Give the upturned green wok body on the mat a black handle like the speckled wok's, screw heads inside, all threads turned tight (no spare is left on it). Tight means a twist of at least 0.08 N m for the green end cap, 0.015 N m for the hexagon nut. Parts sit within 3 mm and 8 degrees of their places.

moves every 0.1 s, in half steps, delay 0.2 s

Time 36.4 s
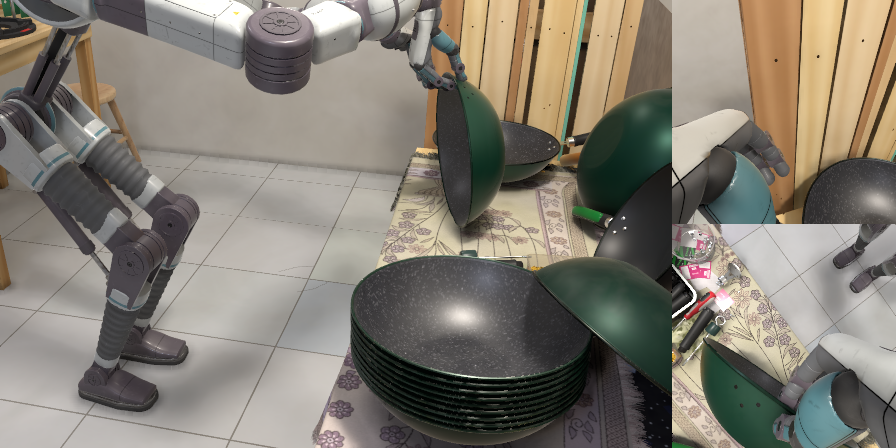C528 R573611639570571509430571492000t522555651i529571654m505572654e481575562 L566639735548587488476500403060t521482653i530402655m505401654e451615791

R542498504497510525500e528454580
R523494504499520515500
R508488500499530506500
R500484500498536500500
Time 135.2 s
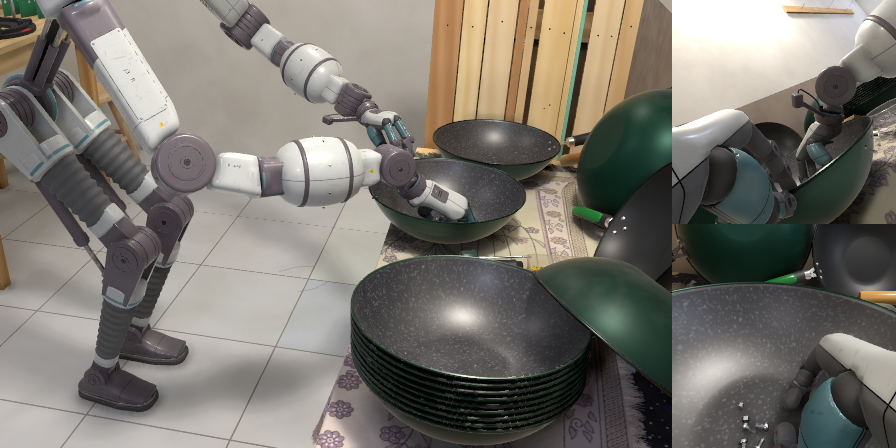C528 R570699624513590542593503464007t524539633i526578635m509554593e429638573 L543674668537574444459567562000t523446651i531429653m506428653e437616788

R495500517t500499500
R495500515
R495502515 Lt501485494i498515494
R496502513
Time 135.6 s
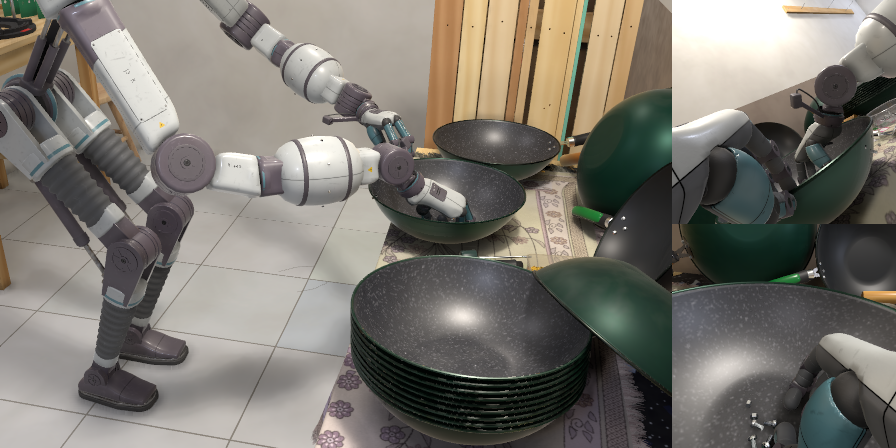C528 R568699627513590542593503464007t524539633i526578635m509554593e429638574 L543674668537574444459567562000t523446651i531429653m506428653e437616789

R498502509
hold
hold
hold
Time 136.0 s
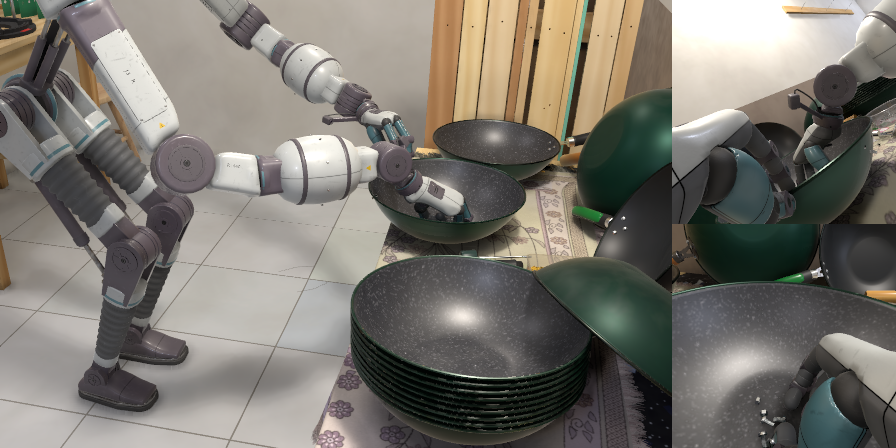C528 R568699629513590542593503464007t524539633i526578635m509554593e429639575 L543674668537574444459567562000t522446651i530429653m506428654e437616789

hold
R500504500i500499500
Ri500499500
Ri500500501
Ri500501500
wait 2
R498502502
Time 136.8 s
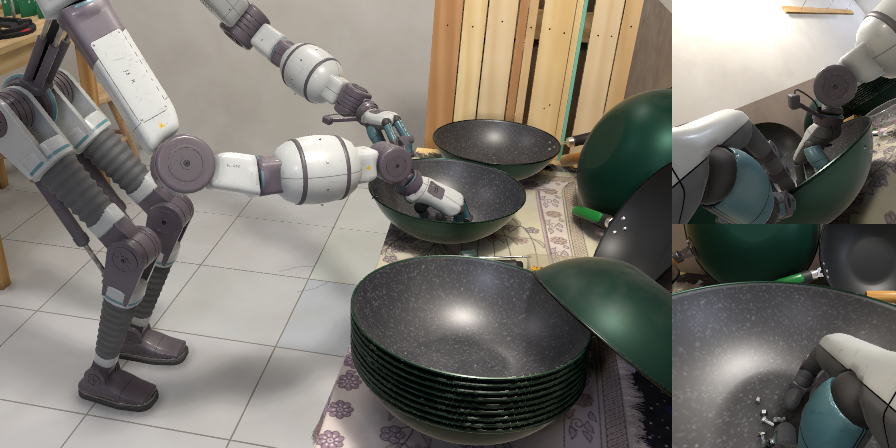C528 R568699629513590542593503464007t524539633i526577635m509554593e429639576 L543674668537574444459567562000t522446651i530429653m506428654e437616788

R499500504
R499502504
Rt499499501
hold
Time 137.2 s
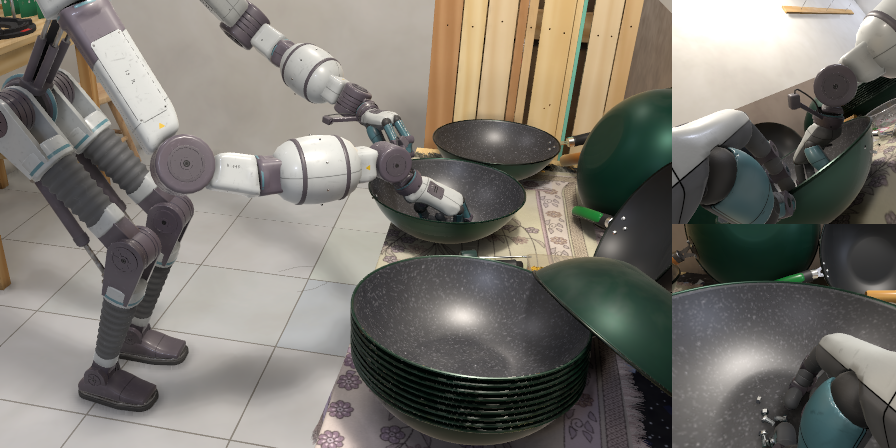C528 R568699629513590542593503464007t524539633i526578635m509554593e428639576 L543674668537574444459567562000t522446651i530429653m506428654e437616789

hold
R500502498500500502500
R499502496501500504500
hold
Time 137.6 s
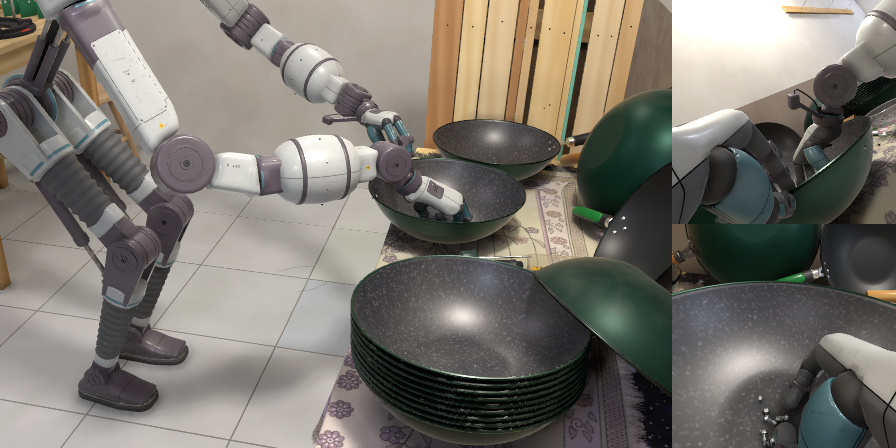C528 R568699629513590542593503464007t524539633i526578635m509554593e429639576 L543674668537574444459567562000t522446651i530429653m506428654e437616789

R500504500
R500504500i500499501
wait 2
Rt500503500i500497500
Rt500505500i500495500
Ri501495500
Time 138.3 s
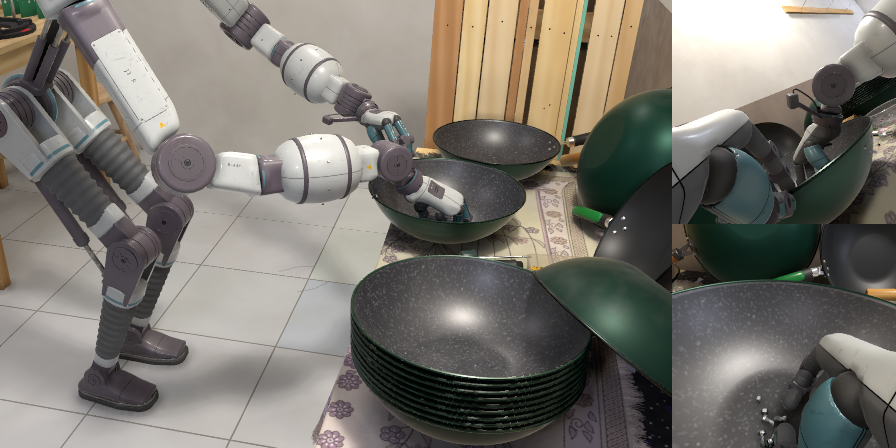C528 R568699629512590542593505464007t524538634i526577636m509554593e429639576 L543674668537574444459567562000t522446651i530429653m506428654e437616788

Rt500504500i501495500
Rt500503500i501495500
Ri500495500
Rt499503500i500495500
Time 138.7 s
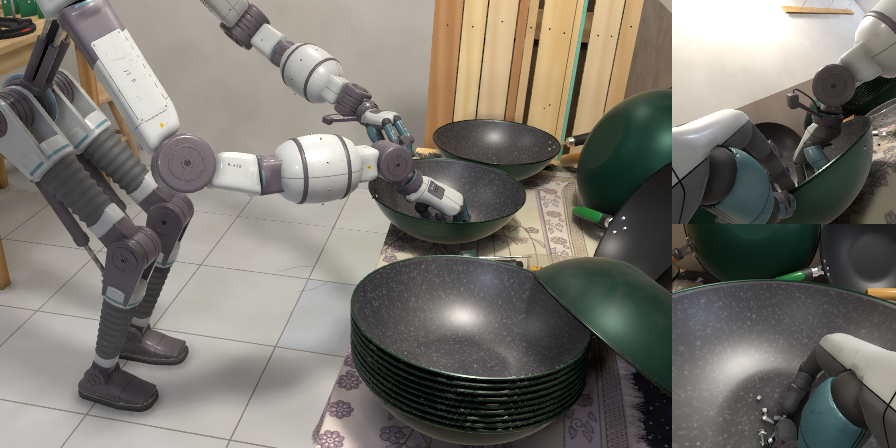C528 R568699629512590542593505464000t525544633i527571635m509554593e429639576 L543674668537574444459567562000t522446651i530429653m506428654e437616788

Rt500499500i499500500
Rt499500499i500499499m500500498
Rm500500496
Rt499502499i500498499
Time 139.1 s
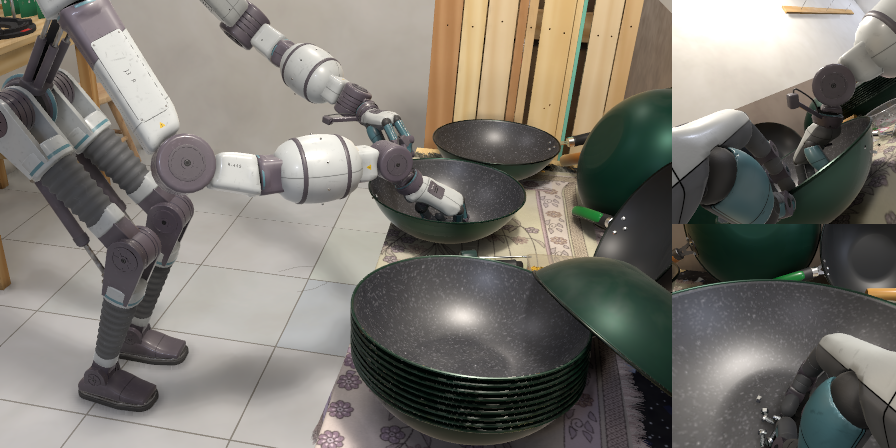C528 R568699629512590542593505464000t525545633i527568635m509554593e429639576 L543674668537574444459567562000t522446651i530429653m506428654e437616788

Rt500502500m500500496
hold
Rm500500497
hold
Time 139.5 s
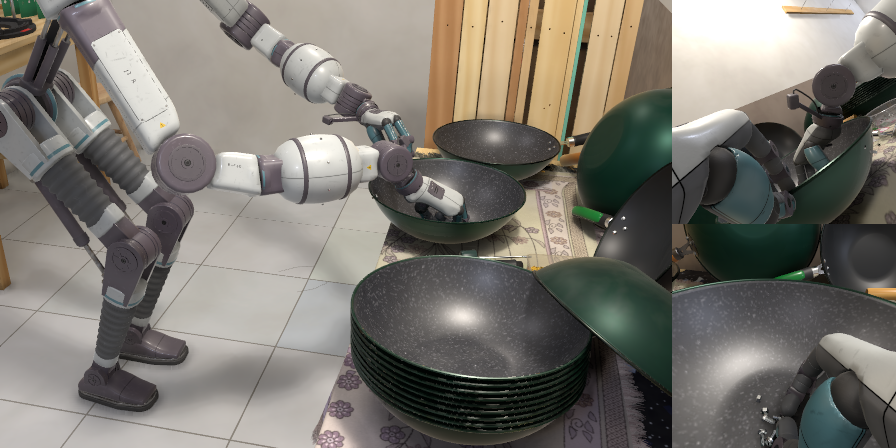C528 R568699629512590542593505464000t525545633i527568635m509554588e429639576 L543674668537574444459567562000t522446651i530429653m506428654e437616788

R502498500
R502494500
R500490500
R500488500
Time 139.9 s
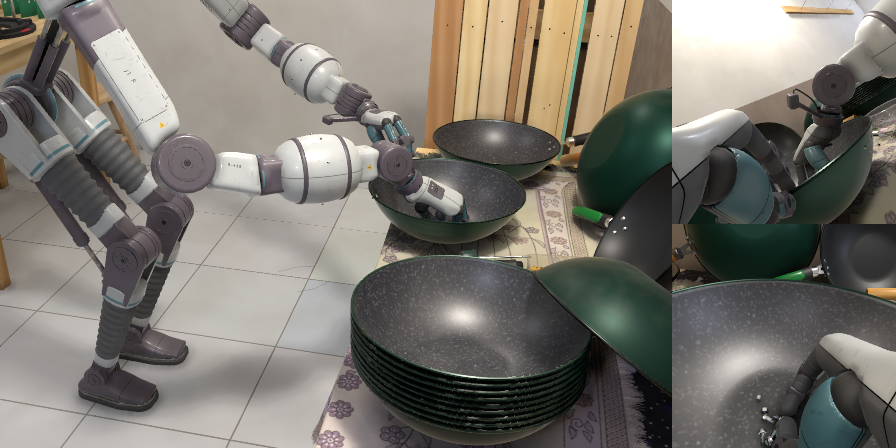C528 R568699629511590542593505464000t525545633i528568635m509554586e429639575 L543674668537574444459567562000t522446651i530429653m506428654e437616789

R500494500t500502499
hold
hold
hold
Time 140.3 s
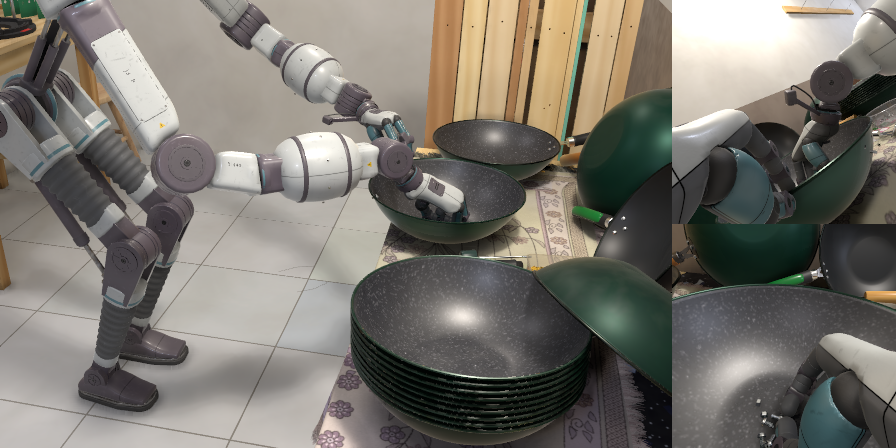C528 R568697629512590542593505464000t525545633i528567635m509554586e429639575 L543674668537574444459567562000t522446651i530429653m506428654e437616789

R494484501498490502500
R488470500495478505500
R485470497493468505500
R481480498493464507500
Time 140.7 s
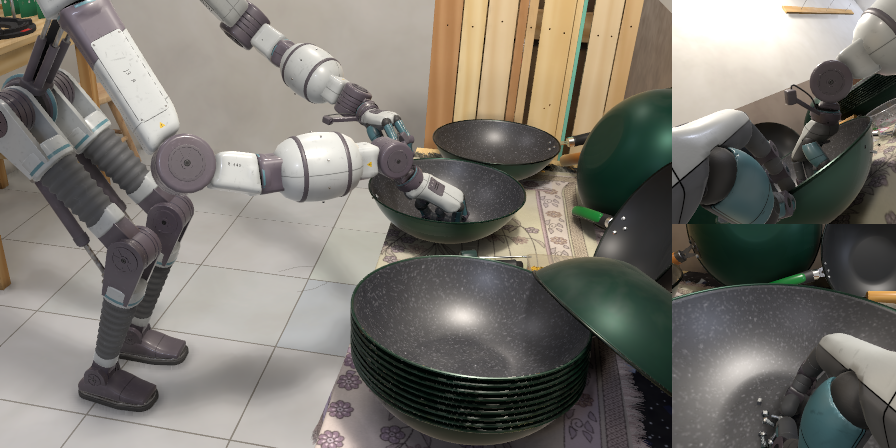C528 R566694629507591541595506471000t525545633i528567635m509554586e430637572 L543674668537574444459567562000t522446651i530429653m506428654e437616789

R479484498493464507500
R480484500491462508500
R480484500492462510500
R480486500494462509500e531464473
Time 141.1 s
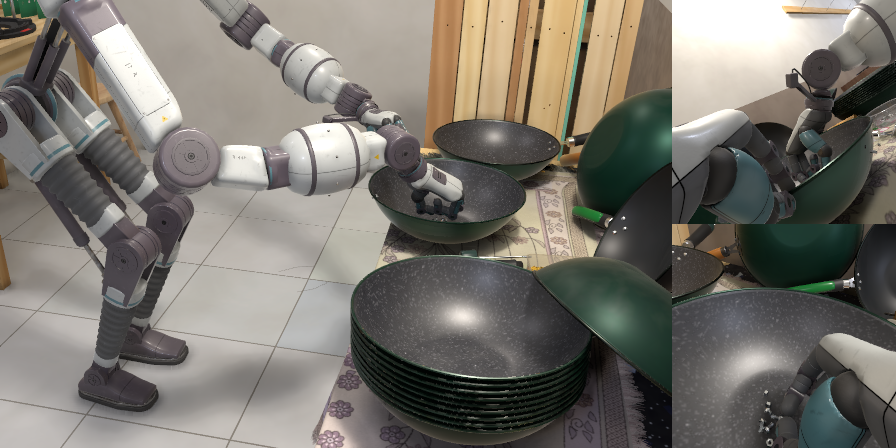C528 R561691629492593535599510497000t525545633i528567635m509554586e434631564 L543674668537574444459567562000t522446651i530429653m506428654e437616789

R479486498493462507500
R479484498491462508500
R480486502492464510500
R480486502492464510500
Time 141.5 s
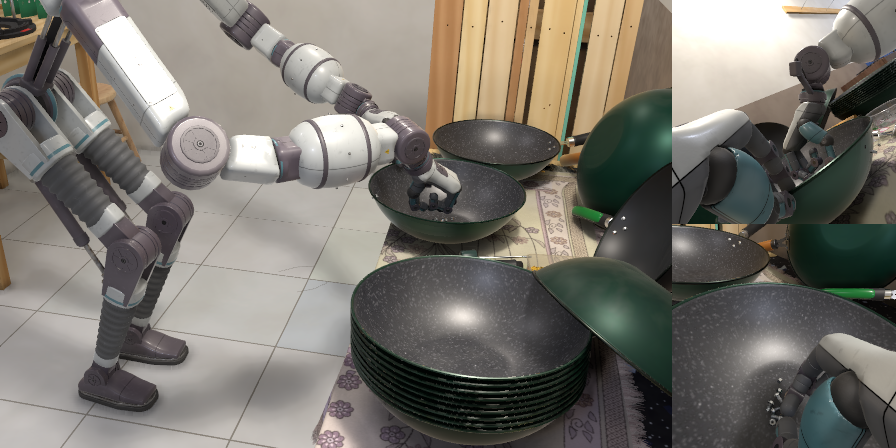C528 R556688628480594527597515520000t525545633i528567635m509554586e440624559 L543674668537574444459567562000t522446651i530429653m506428654e437616788

R480486502493462507500
R480486500493462507500
R478486500491464508500
R478486502492464510500
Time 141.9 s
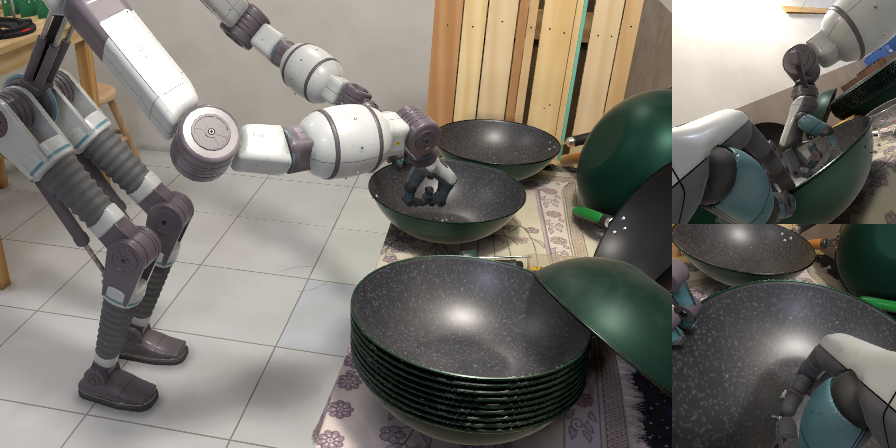C528 R551685628469594515587522545000t525545633i528567635m509554586e446619558 L543674668537574444459567562000t522446651i530429653m506428654e437616788

R478484504492462510500
R478486504491462508500
R478486502491464508500
R476486503491464508500
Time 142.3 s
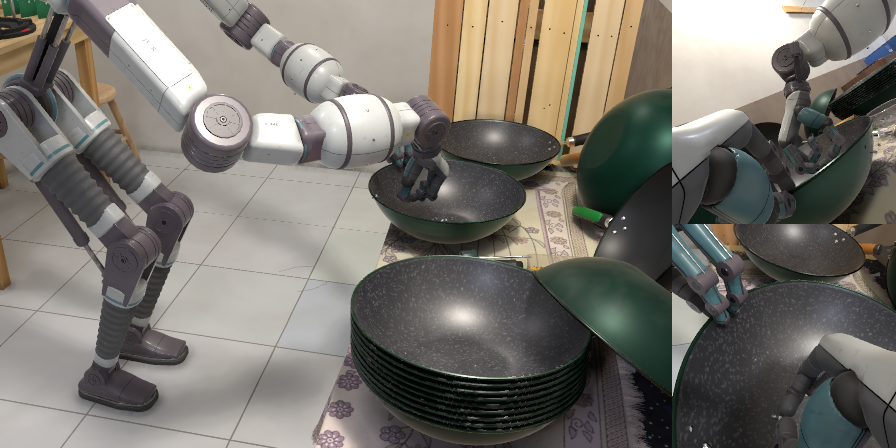C528 R546682628462592499570530565000t525545633i528567635m509554586e451615560 L543674668537574444459567562000t522446651i530429653m506428654e437616788

R478486502491464508500
R478488502492464510500
R476488503492464510500
R474486503491464508500e522478510
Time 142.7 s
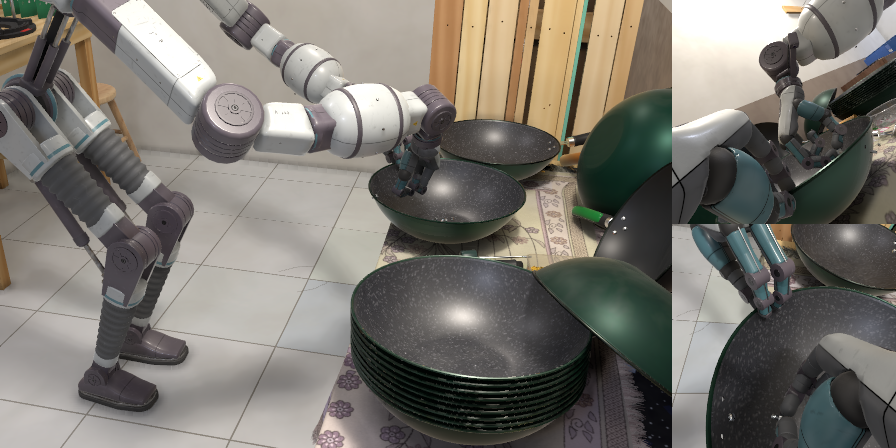C528 R541679628460590483548537579000t525545633i528567635m509554586e456611563 L543674668537574444459567562000t522446651i530429653m506428654e437616788

R468494502491466508500
R464498501493472505500
R474502501497484505500
R492500500498496502500
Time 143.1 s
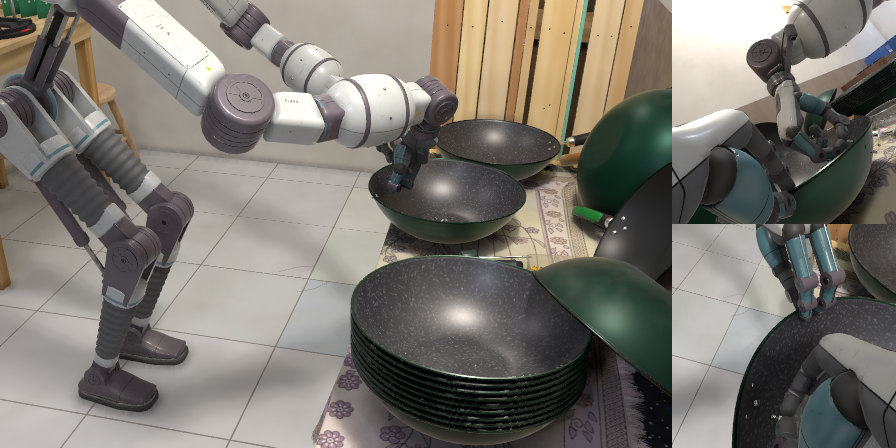C528 R534677628462586467524544586000t525545633i528567635m509554586e458608563 L543674668537574444459567562000t522446651i530429653m506428654e437616788

hold
hold
hold
hold
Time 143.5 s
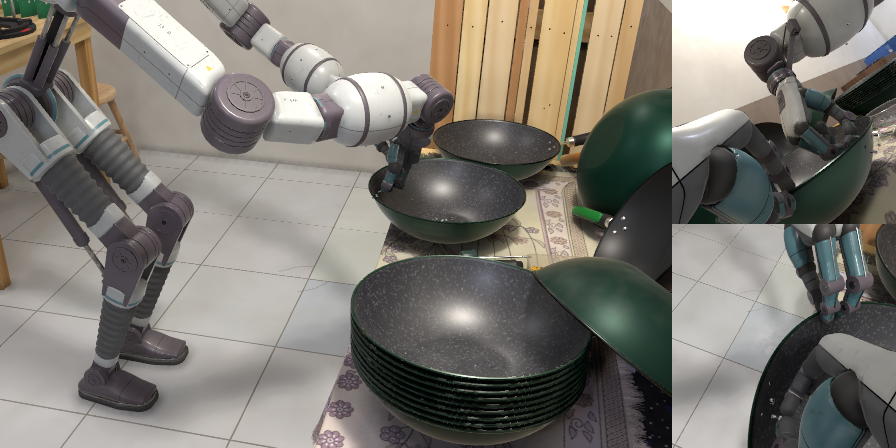C528 R532677628462585464520545587000t525545633i528567635m509554586e458608563 L543674668537574444459567562000t522446651i530429653m506428654e437616788

R496502501
R492502502
R492502502
R494500499
R492500500
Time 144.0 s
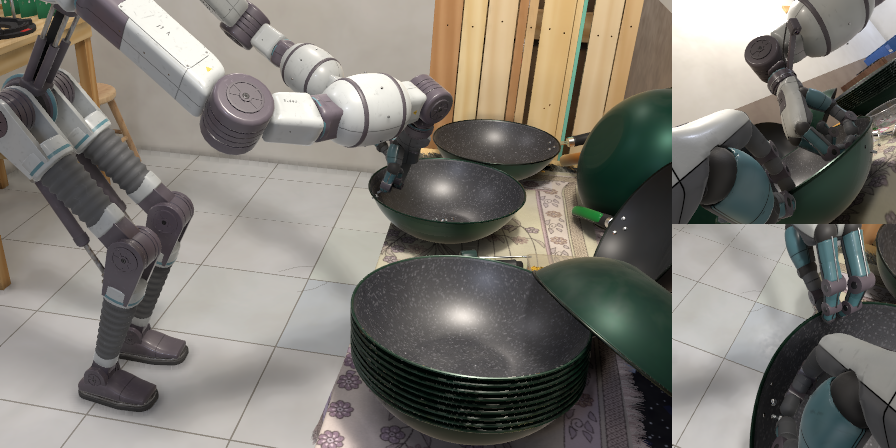C528 R531677628462585464520545587000t525545633i528567635m509554586e458608563 L543674668537574444459567562000t522446651i530429653m506428654e437616788

R492500500
R496502501
hold
R500502500
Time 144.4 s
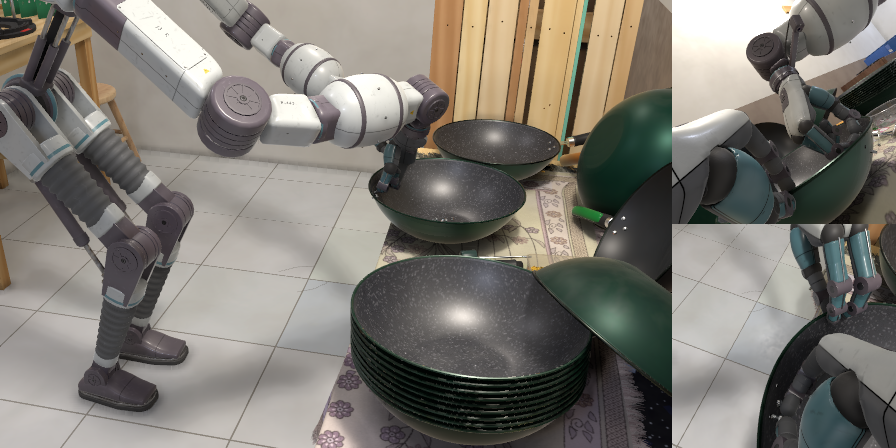C528 R530677628462585464520545587000t525545633i528567635m509554586e457609562 L543674668537574444459567562000t522446651i530429653m506428654e437616788

R498502500
hold
R500502500
hold
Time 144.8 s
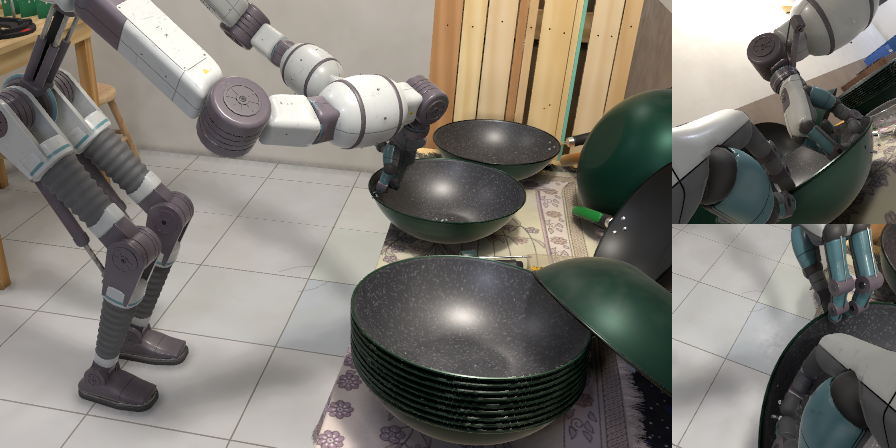C528 R529678628462585464520545587000t524545633i528567635m509554586e457609562 L543674668537574444459567562000t522446651i530429653m506428654e437616788

R500504500
hold
Lt501484493
R500502500t500502499i500499501
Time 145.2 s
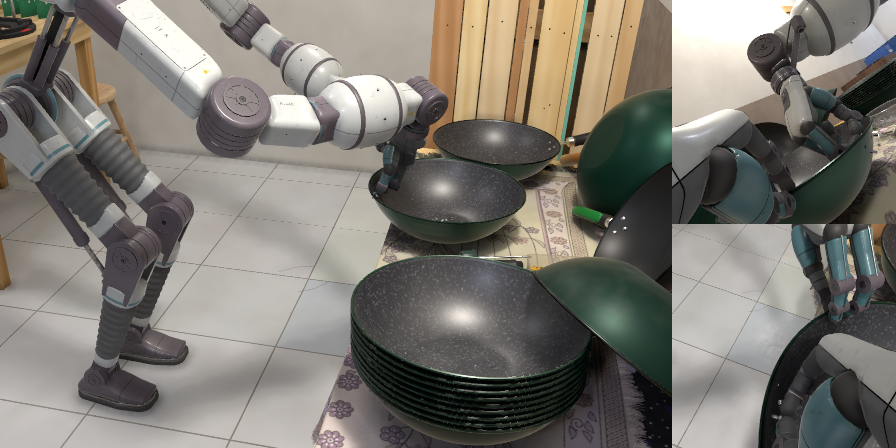C528 R529678628462585464520545587000t524546633i528567635m509554586e456609562 L543674668537574444459567562000t522446651i530429653m506428654e437616788

hold
R498502500i500499500
Ri501498499
R498500500t500501500
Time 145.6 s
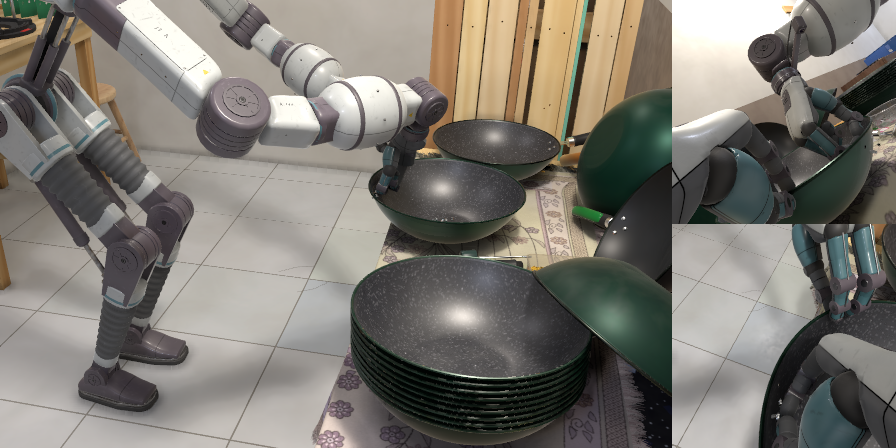C528 R529678628462585464520545587000t525547632i528567636m509554586e456610562 L543674668537574444459567562000t522446651i530429653m506428654e437616788

Ri500498499
hold
R500500502
R500500500
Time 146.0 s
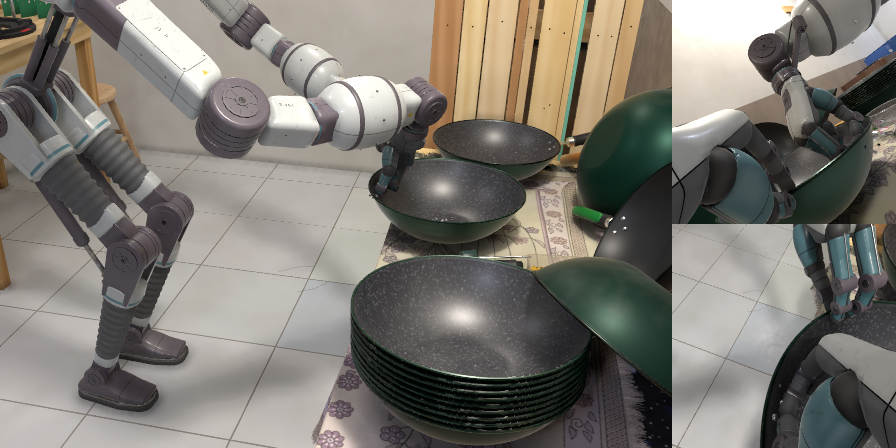C528 R529678628462585464520545587000t525547632i528565635m509554586e456610562 L543674668537574444459567562000t522446651i530429653m506428654e437616788

R516496499502506498500t500499500i500501500m500500501
R538492496503516495500t500496501i499506501m500500503
R544496493505524493500t500492501i499511500m500500506
R535506491505532493500t500492501i499511500m500500506
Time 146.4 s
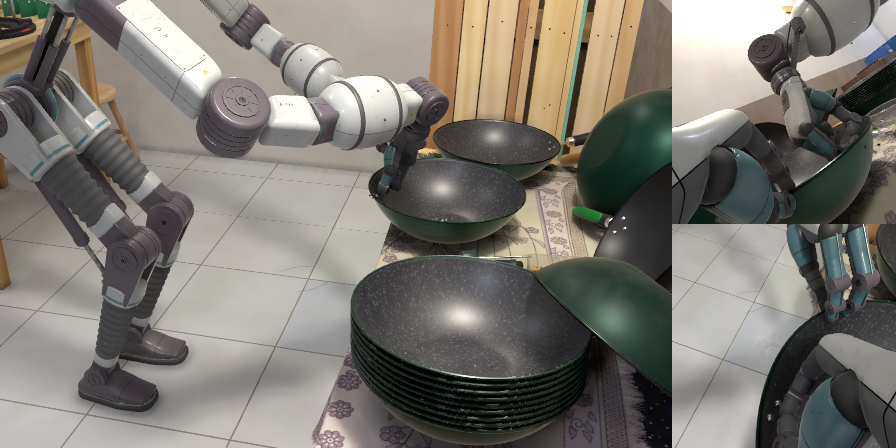C528 R534677628461587469528543586000t524545633i527568635m509554588e457609563 L543674668537574444459567562000t522446651i530429653m506428654e437616788

R527512491506534491500i499507500m500500503
R525514491508536488500m500500502
R525514491508536488500
R525512493506534491500
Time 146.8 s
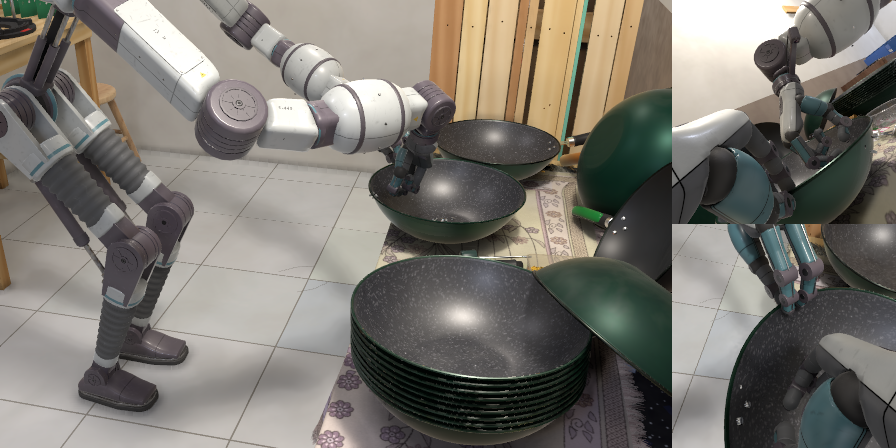C528 R540680627461590483552537577007t524538633i526577635m509554592e454612561 L543674668537574444459567562000t522446651i530429653m506428654e437616788

R525512493506534491500
R523512493506536491500
R523514491506536489500
R523514491506536489500e473518485
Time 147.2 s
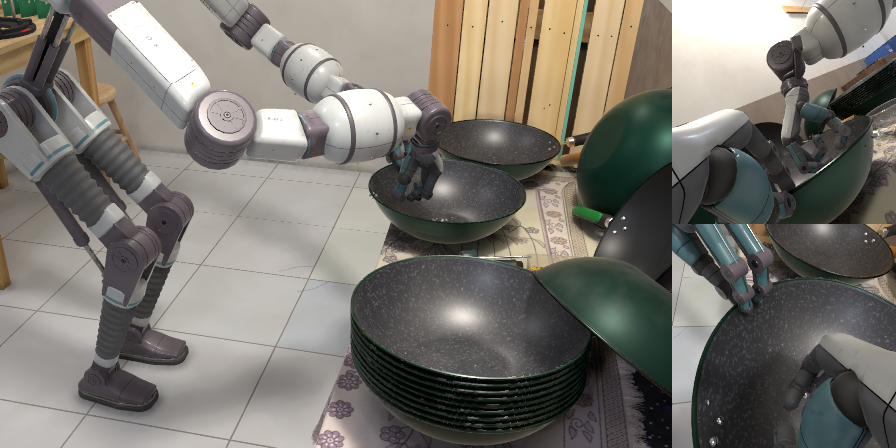C528 R546682626463593496570531564007t524538633i526577635m509554593e449615559 L543674668537574444459567562000t522446651i530429653m506428654e437616788

R523512493508536488500e475516487
R521514494508534488500e474520491
R521514494506534491500
R521514494506536491500
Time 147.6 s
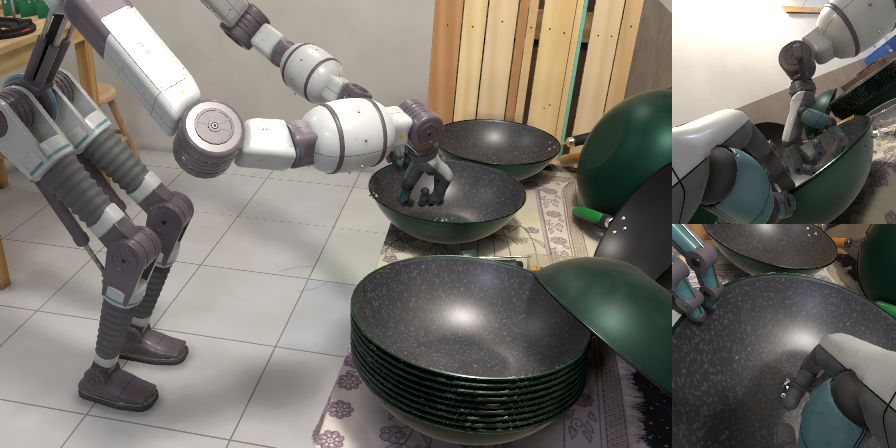C528 R551685625471595509587522544007t524538633i526577635m509554593e444619556 L543674668537574444459567562000t522446651i530429653m506428654e437616788

R523512493506536489500
R521514494506534489500
R522512496506534489500
R522514496506536491500
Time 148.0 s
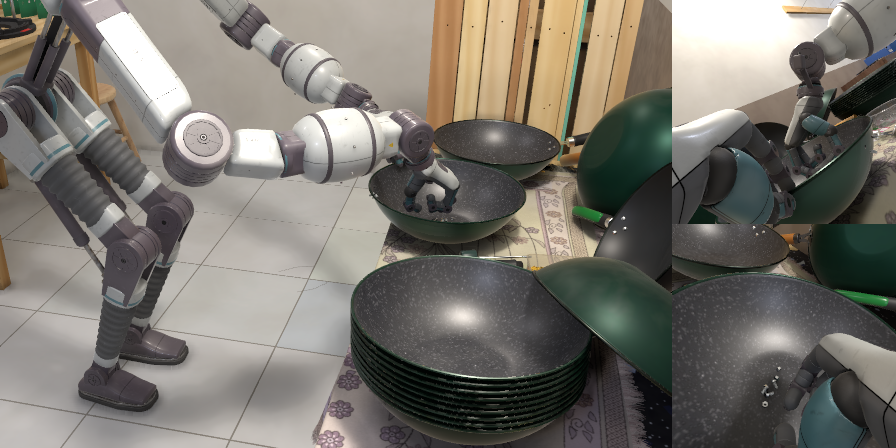C528 R557688623483596521598514517007t524538633i526578635m509554593e439624557 L543674668537574444459567562000t522446651i530429653m506428654e437616788

R522514496506536489500
R522514496506536489500
R522514496506536489500
R522514498506534491500
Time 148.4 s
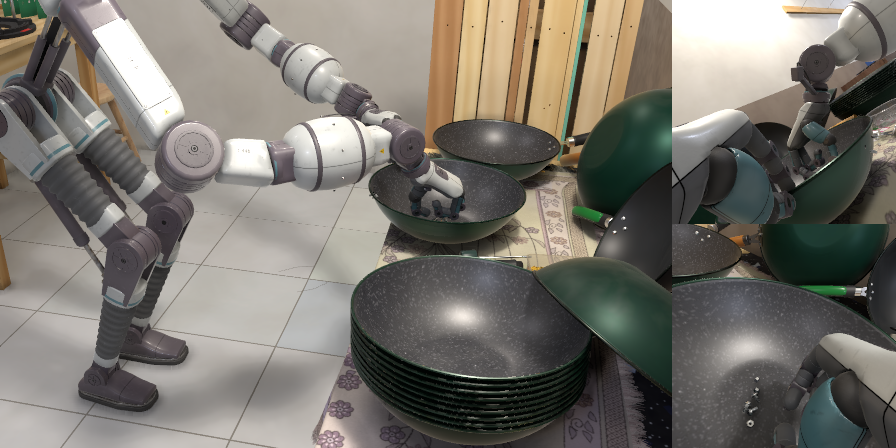C528 R562691622495596528600507494007t524538633i526578635m509554593e434630561 L543674668537574444459567562000t522446651i530429653m506428654e437616788

R514512497503524493500
hold
hold
hold
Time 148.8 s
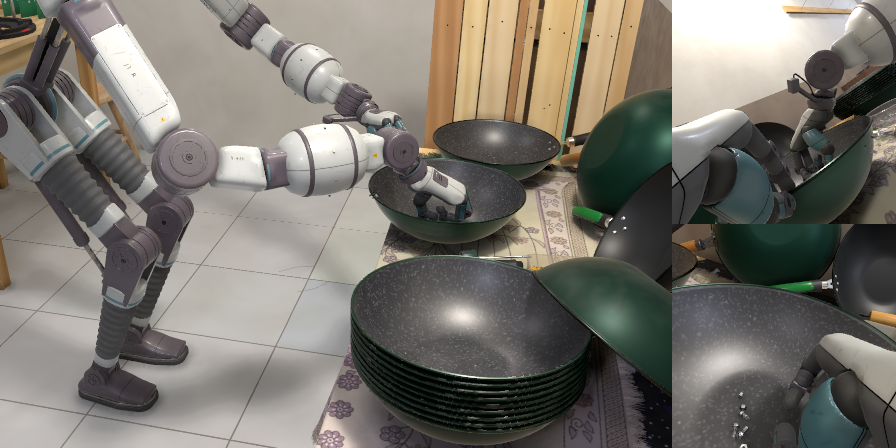C528 R566693622504595531597503477007t524538633i526578635m509554593e431634567 L543674668537574444459567562000t522446651i530429653m506428654e437616788

hold
R500500502
hold
R500500502
R500500502
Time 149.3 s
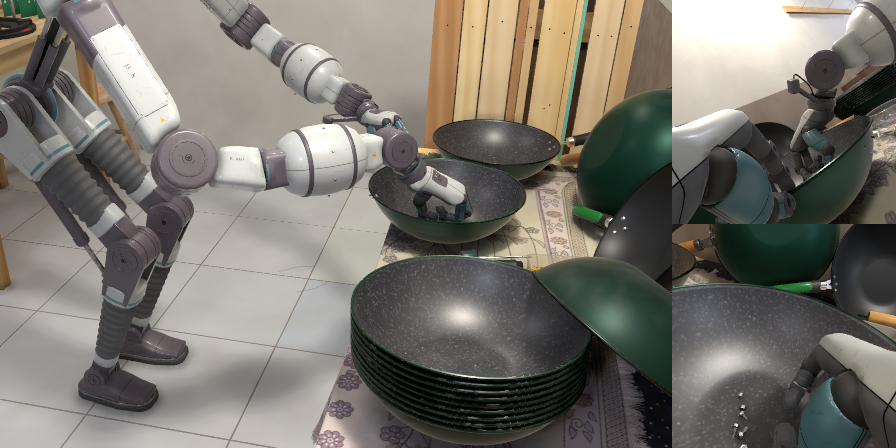C528 R566693622504595531597503477007t524538633i526578635m509554593e431634567 L543674668537574444459567562000t522446651i530429653m506428654e437616788

hold
hold
R503500504495488495500
R506500509490472490500e512482477
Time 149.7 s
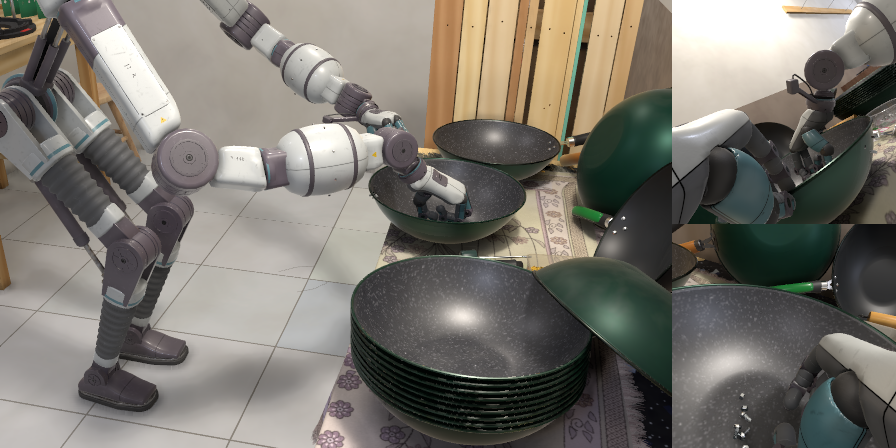C528 R566693622504595531597503477007t524538633i526578635m509554593e432634567 L543674668537574444459567562000t522446651i530429653m506428654e437616788

R508500509487466488500e517478472
R508498509490466490500
R506500509490466490500
R508498509489466488500
